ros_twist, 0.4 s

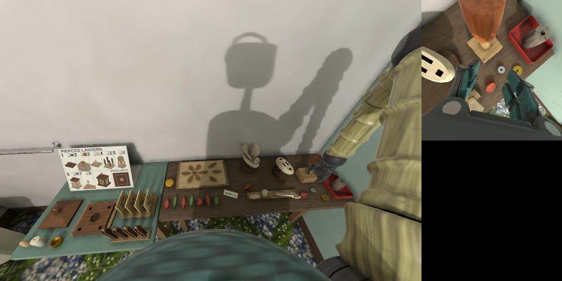R 550 -693 180, 19 -26 -95, -84 -54 -2, 58. Camera 132 -8 917, 72 -7 -69, -9 -100 0

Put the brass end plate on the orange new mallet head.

twist: {linear: {x: -0.116, y: -0.105, z: -0.080}, angular: {x: -0.52, y: -0.36, z: 0.20}}
gripper: {position: 0.058}
